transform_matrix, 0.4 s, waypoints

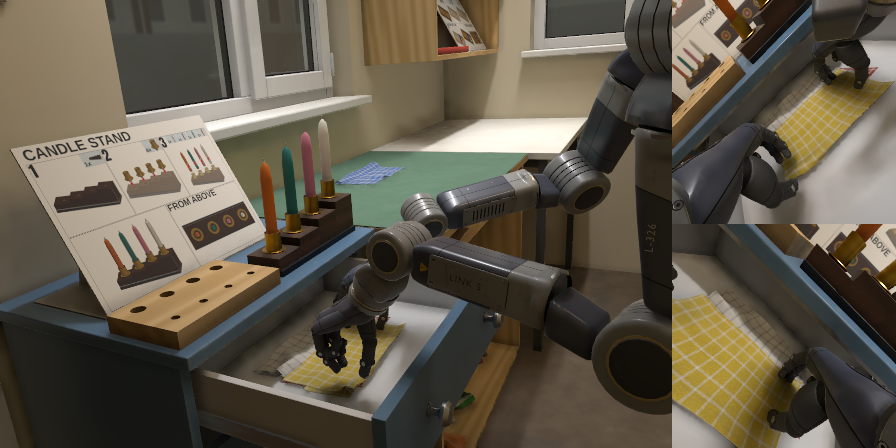R 554 -76 638, 2 0 -100, 99 11 2, 47, tips 15 16 124, 23 77 126, 6 78 125, -10 40 66, -21 40 59. L 490 118 668, -3 1 -100, -98 21 3, 30, tips 15 -25 124, 23 -70 125, 6 -70 125, -10 -40 66, -21 -39 60. Base. Camera 151 787 1121, 44 -85 -29, -90 -44 -8
right matrix: -0.109 0.994 0.023 0.554 0.994 0.109 0.001 -0.076 -0.001 0.023 -1.000 0.638; gripper: 0.047; thumb: 0.015 0.016 0.124; index: 0.023 0.077 0.126; middle: 0.006 0.078 0.125; ring: -0.010 0.040 0.066; little: -0.021 0.040 0.059
left matrix: -0.205 -0.978 -0.026 0.490 -0.979 0.205 0.007 0.118 -0.002 0.027 -1.000 0.668; gripper: 0.030; thumb: 0.015 -0.025 0.124; index: 0.023 -0.070 0.125; middle: 0.006 -0.070 0.125; ring: -0.010 -0.040 0.066; little: -0.021 -0.039 0.060
base: 0.000 0.000 0.000

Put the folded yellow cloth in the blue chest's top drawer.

right matrix: -0.108 0.994 0.019 0.554 0.994 0.108 0.001 -0.076 -0.001 0.019 -1.000 0.636; gripper: 0.049; thumb: 0.015 0.015 0.124; index: 0.023 0.078 0.125; middle: 0.006 0.080 0.125; little: -0.021 0.040 0.058
left matrix: -0.205 -0.978 0.024 0.494 -0.979 0.205 -0.007 0.116 0.002 -0.025 -1.000 0.653; thumb: 0.015 -0.025 0.125; ring: -0.010 -0.041 0.066
